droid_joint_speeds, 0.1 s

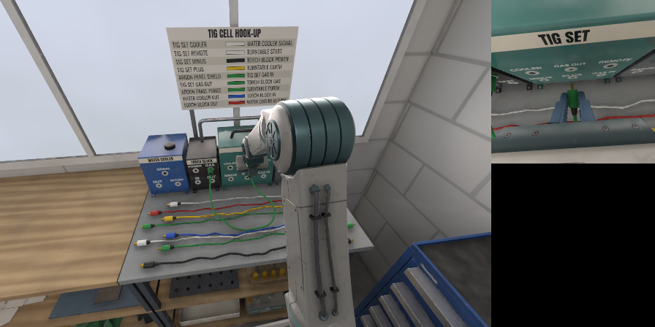R joints -3 22 -2 108 -4 20 7, 640 0 127, 50 -3 -87, -5 -100 0, 17. Torso joints 478. Base. Head -11 37. Camera 9 134 654, 79 -15 -60, -18 -98 0

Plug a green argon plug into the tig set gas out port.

[0.09, 0.02, 0.09, 0.00, 0.05, -0.12, -0.10, 1.00, 0.000, 0.000, 0.000, 0.00, 0.00, 0.00]
